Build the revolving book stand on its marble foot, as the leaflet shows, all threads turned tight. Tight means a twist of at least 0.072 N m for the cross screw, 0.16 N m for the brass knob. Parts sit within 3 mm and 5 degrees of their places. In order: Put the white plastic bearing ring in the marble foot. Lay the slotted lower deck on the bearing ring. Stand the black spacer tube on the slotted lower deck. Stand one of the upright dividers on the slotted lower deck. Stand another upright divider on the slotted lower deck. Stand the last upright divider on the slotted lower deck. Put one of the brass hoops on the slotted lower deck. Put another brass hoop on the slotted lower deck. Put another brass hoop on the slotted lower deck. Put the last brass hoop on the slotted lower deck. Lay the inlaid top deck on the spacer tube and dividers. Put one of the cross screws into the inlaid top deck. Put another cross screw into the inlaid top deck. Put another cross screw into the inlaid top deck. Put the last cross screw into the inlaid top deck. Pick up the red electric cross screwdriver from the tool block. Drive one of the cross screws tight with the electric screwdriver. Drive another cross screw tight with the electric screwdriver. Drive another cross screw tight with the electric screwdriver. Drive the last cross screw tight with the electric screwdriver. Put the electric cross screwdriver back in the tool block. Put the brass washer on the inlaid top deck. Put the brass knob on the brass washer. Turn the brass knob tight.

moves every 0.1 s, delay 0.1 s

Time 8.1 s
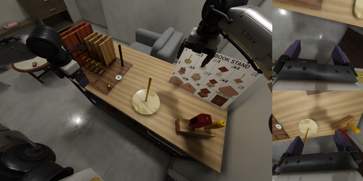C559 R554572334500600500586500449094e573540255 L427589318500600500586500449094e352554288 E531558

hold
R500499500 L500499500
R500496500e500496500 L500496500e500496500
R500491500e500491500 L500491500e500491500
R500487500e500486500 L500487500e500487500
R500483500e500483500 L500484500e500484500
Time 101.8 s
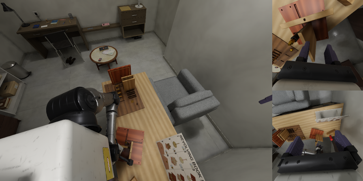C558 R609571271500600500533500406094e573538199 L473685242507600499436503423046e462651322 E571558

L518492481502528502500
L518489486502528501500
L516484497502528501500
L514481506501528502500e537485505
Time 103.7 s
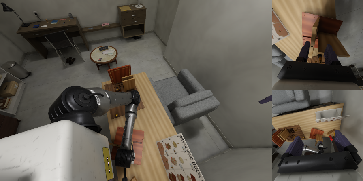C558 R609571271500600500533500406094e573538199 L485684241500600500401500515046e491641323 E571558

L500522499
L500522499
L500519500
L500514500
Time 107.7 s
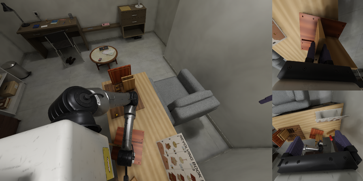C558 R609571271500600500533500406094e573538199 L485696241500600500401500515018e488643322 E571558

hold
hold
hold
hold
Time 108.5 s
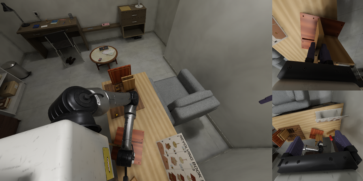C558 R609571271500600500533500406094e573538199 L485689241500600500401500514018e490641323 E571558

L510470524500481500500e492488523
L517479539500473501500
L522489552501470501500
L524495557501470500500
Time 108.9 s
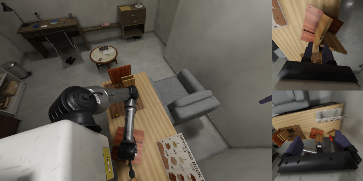C558 R609571272500600500533500406094e573538199 L491678253499600500401499483030e483634338 E571558

L521498561500470500500
L518498562500471500500
L514497563500472500500
L511495563500473499500
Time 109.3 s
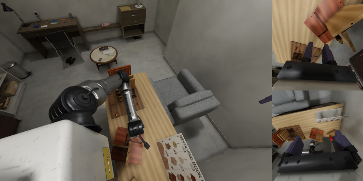C558 R609571271500600500533500406094e573538199 L499676280499600500419499442030e466618356 E571558

L506494564501474499500
L502493564501475500500e462455523
L498492564500475500500
L496490564500476500500
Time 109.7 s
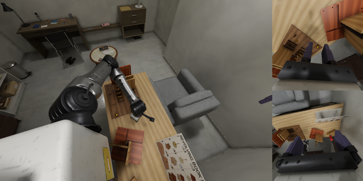C558 R609571271500600500533500406094e573538199 L501674308499600500447500415030e448598366 E571558

L492490563500478500500
L491491563500479500500
L489494563500480500500
L488497563501481500500
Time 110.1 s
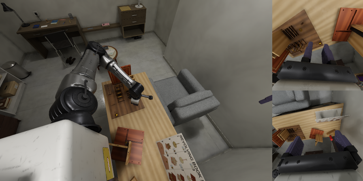C558 R609571271500600500533500406094e573538199 L498670335499600499478499402030e434582369 E571558

L488500563501482500500
L487503562500483500500
L486506563500484500500
L486508562501486500500
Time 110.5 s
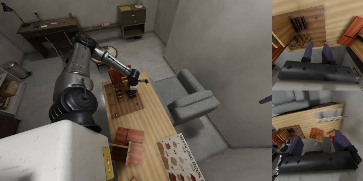C558 R609571271500600500533500406094e573538199 L492670363500600499505499400030e427574368 E571558

L486512561501487500500
L485517560500488500500
L485521557500490500500
L486525553501492500500
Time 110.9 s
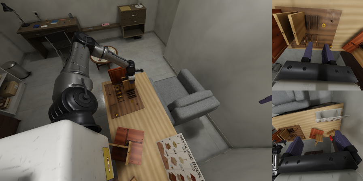C558 R609571271500600500533500406094e573538199 L486676390500600499525499403030e429577368 E571558

L488530543501494500500
L491532530500495500500
L495529517e517522499
L498522507501499501500e513515499
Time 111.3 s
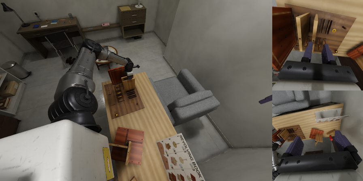C558 R609571271500600500533500406094e573538199 L481688407500600499534499406030e436588368 E571558

L500511502e508507500
hold
hold
L501501499
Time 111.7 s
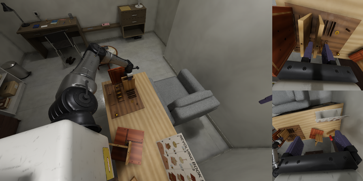C558 R609571272500600500533500406094e573538199 L481693408499600500534500406030e438589368 E571558

hold
hold
hold
L499509499500500499500
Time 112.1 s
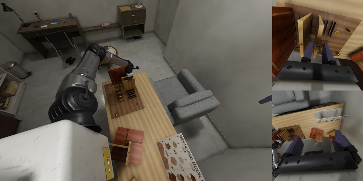C558 R609571271500600500533500406094e573538199 L481693408499600500534500406030e438589368 E571558

L498518499
L498522499
L500521500
L500519500
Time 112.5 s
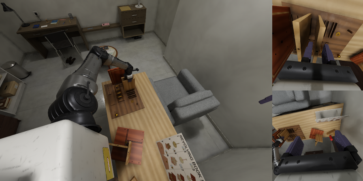C558 R609571271500600500533500406094e573538199 L480701408500600500534500406030e441596367 E571558

L500515499
L500507500500500500500
hold
hold
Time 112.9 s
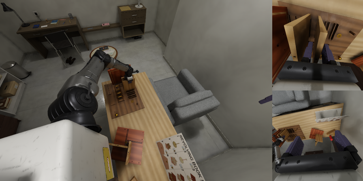C558 R609571271500600500533500406094e573538199 L480705407500600500534500406030e443599366 E571558

L500500500500500500470
hold
hold
hold
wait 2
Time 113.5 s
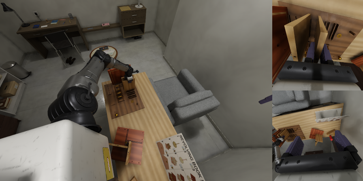C558 R609571271500600500533500406094e573538199 L480705407500600500534500406012e443599366 E571558

hold
hold
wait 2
L500487500
L500473499
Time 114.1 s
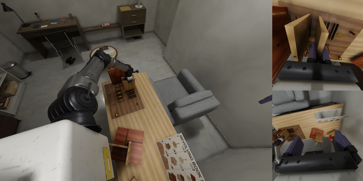C558 R609571271500600500533500406094e573538199 L480705407500600500534500406012e442598366 E571558

L500461499499501500500
L502456494499502500500
L505456480500503499500
L508460465500504500500
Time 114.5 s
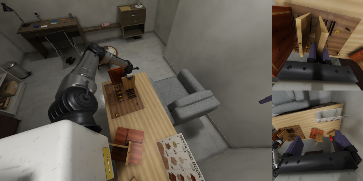C558 R609571271500600500533500406094e573538199 L481688405500600500532500405012e433583368 E571558

L511468452499504500500
L513475446499503500500
L514483444499503500500
L516488442499504500500
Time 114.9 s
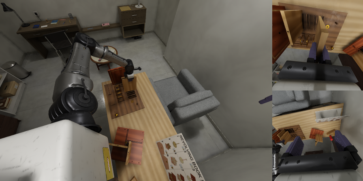C558 R609571271500600500533500406094e573538199 L486675384500600500527500404012e427574368 E571558

L516493441499505500500
L516496441499505500500
L517499442500505500500
L518502442500505500500
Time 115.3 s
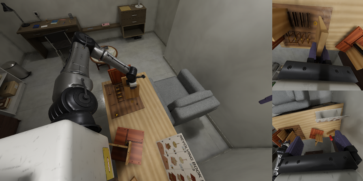C558 R609571271500600500533500406094e573538199 L492672359500600500520500402012e429577368 E571558

L518504441499505500500
L517505442499506500500e525528500
L516507442499506500500e530529499
L516508442499506500500
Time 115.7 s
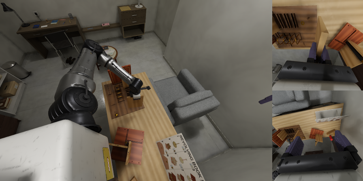C558 R609571271500600500533500406094e573538199 L500674334500600500512500401012e440590368 E571558

L514508441499506500500
L511509441499506500500
L509510441499506500500
L507511441500506500500
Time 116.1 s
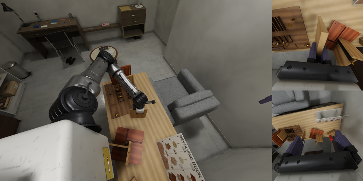C558 R609571271500600500533500406094e573538199 L506678308500600500503500400012e455607363 E571558

L503512441500507500500e536541475
L500513442499507500500e533538472
L495514444499507500500e527537469
L489515446499507500500e521536467
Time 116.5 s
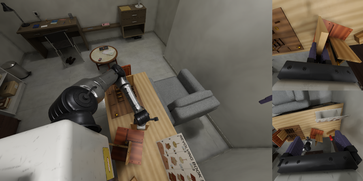C558 R609571271500600500533500406094e573538200 L507684283500600500493500400012e469624351 E571558

L483516457500506500500e511529472
L480514470500504500500
L481511482
L485508491
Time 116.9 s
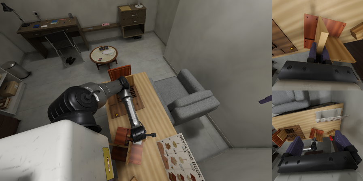C558 R609571271500600500533500406094e573538199 L500691266500600500485500401012e471635341 E571558

L492504497
L498501499500501500500
hold
hold
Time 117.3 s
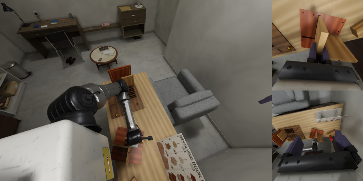C558 R609572273500600500532500405094e572539201 L497693266500600500484500401012e470636343 E571558

hold
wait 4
L500502500
L500504501
L500505501
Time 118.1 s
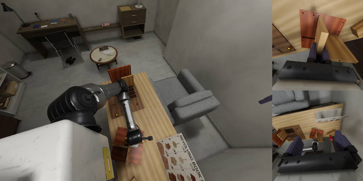C558 R609572273500600500532500405094e572539201 L497694266500600499484500401012e470636343 E571558

L500505501
L500505501
L500505500
L500505500
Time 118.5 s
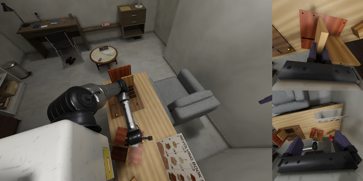C558 R609572273500600500532500405094e572539201 L497697267500600499484499401012e469637343 E571558

L500505500
L500505500
hold
hold
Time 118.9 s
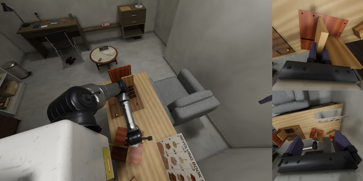C558 R609572273500600500532500405094e572539201 L497699267500600500484500401012e469637342 E571558

hold
L500500500500500500510
L500500500500500500506
hold
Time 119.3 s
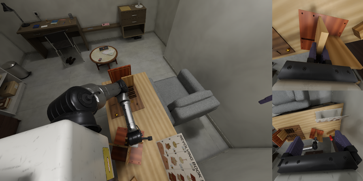C558 R609572273500600500532500405094e572539201 L497699267500600500484500401016e469637342 E571558

hold
hold
hold
hold
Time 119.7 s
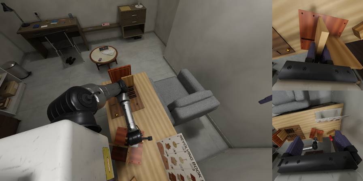C558 R609572273500600500532500405094e572539201 L497699267500600499484500401018e469637342 E571558

hold
hold
L500486500
L500471502500500500512
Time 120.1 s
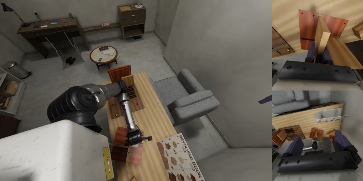C558 R609572273500600500532500405094e572539201 L497697267500600499484500401018e469637343 E571558

L502459508e507486512
L503455517e506479519
L506461534500499501500e495468529
L508472550500498501500e482458537
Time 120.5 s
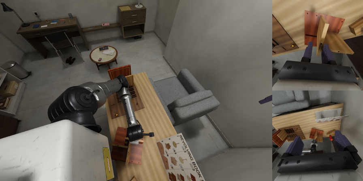C558 R609571271500600500533500406094e573538199 L498678272500600499485499401030e469627349 E571558

L508480559501498500500e473452538
L506485562501498500500
L502487562500498500500
L499489563500497500500
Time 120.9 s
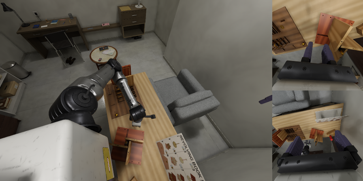C558 R609571271500600500533500406094e573538199 L501671298500600500488500401030e455605364 E571558

L496490563500496500500
L494491562500496500500
L490492562500495500500
L487493562500495500500
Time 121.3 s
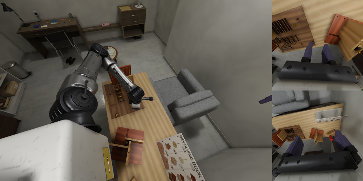C558 R609571271500600500533500406094e573538199 L498667326500600499494499400030e437586369 E571558

L485495561501495500500
L483496561501494500500
L482497561500494500500
L482499560500494500500
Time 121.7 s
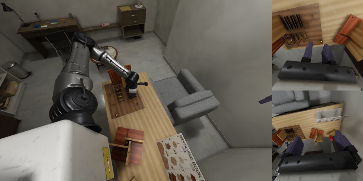C558 R609571271500600500533500406094e573538199 L491665353500600500503500400030e425572368 E571558

L483503561501493500500
L483506560501493500500
L483509560500493500500
L483513560500493500500
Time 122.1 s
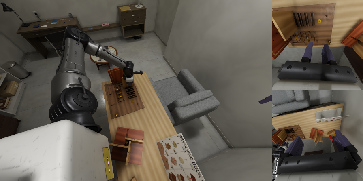C558 R609571271500600500533500406094e573538199 L483667379500600500513500401030e422568367 E571558

L484517558501493500500
L485522556501492500500
L486526554500492500500
L487530550500492501500
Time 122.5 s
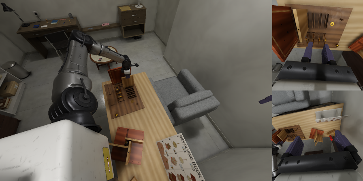C558 R609571271500600500533500406094e573538199 L476676404500600500525500403030e427575368 E571558

L490533540501493501500
L493533528501494500500e526530501
L497528516501496500500
L500520508501497500500
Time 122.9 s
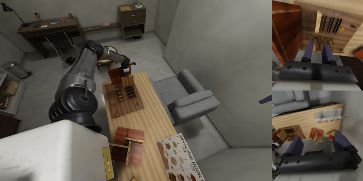C558 R609571271500600500533500406094e573538199 L473689418500600500533500406030e437588368 E571558

L499513501
hold
hold
hold
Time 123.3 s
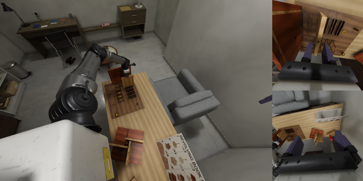C558 R609571271500600500533500406094e573538199 L472692418500600500534500406030e439591368 E571558

hold
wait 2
L502509500
L502519500
L502524499499501500500
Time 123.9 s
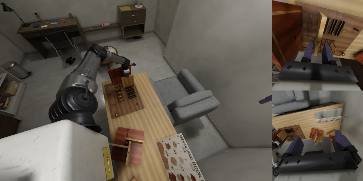C558 R609571272500600500533500406094e573538199 L473695418500600500534500406030e441594367 E571558

L501523500
L500519500
L500515500
L500508501
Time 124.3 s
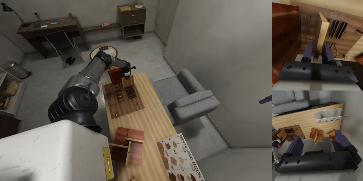C558 R609571271500600500533500406094e573538199 L473704418500600499534499406030e446603365 E571558

hold
hold
L500500500500500500470
hold
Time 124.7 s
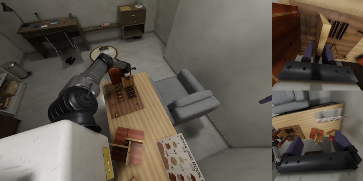C558 R609571271500600500533500406094e573538199 L473705418500600500534500406030e447604364 E571558

L500500500
hold
hold
hold
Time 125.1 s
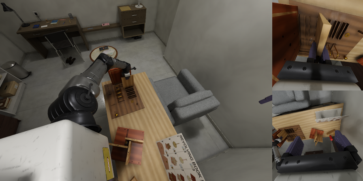C558 R609571271500600500533500406094e573538199 L473705418500600500534500406012e447604364 E571558

hold
hold
L500486500
L500471499
L500459498500504500500
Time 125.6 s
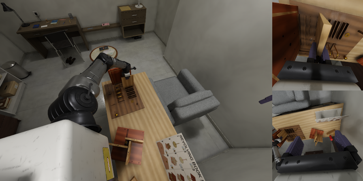C558 R609571271500600500533500406094e573538199 L473701418500600500534500406012e443598366 E571558

L500455493500510500500
L501456479500518500500
L501462463499525500500
L502473449499529500500
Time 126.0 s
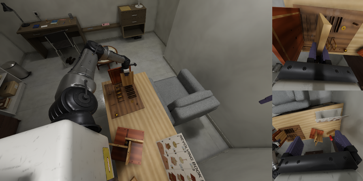C558 R609571272500600500533500406094e573538199 L474683412499600501514501401012e430579368 E571558

L503481443499529499500
L503487439499529499500
L501491438499529500500
L501494437499529500500
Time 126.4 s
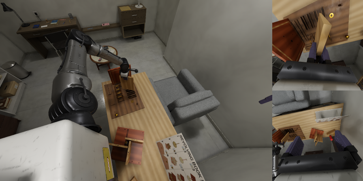C558 R609571271500600500533500406094e573538199 L474675387500600501471501404012e422569367 E571558

L501496437499528500500
L500499437499528500500
L499502436499528500500
L498506437500528500500
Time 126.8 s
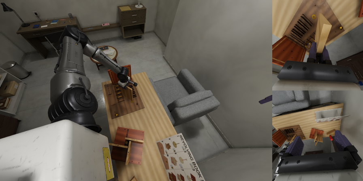C558 R609571271500600500533500406094e573538199 L475674360500600500434501425012e421567366 E571558

L497509437500528500500
L497511438499526501500
L497512439499525501500
L498513439499525500500e521538501
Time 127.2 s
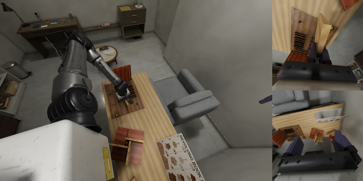C558 R609571271500600500533500406094e573538199 L474678333500600501410500457012e426578367 E571558

L499513439499524500500e525544498
L501513439499522500500e528550494
L501513439499520500500e531554489
L504513440499519500500
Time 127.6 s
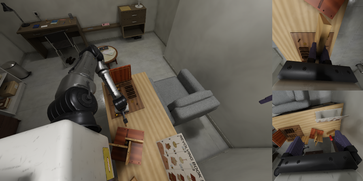C558 R609571271500600500533500406094e573538199 L473684306500600500400500491012e438600365 E571558

L506513442499516500500
L506513449499511500500
L506513458500507500500
L505511471500504500500
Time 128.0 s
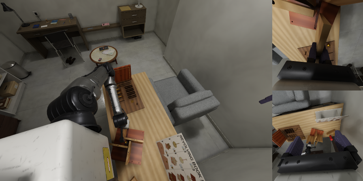C558 R609571271500600500533500406094e573538200 L476690283500600500401500512012e451622355 E571558

L504507480
L502503491
hold
hold
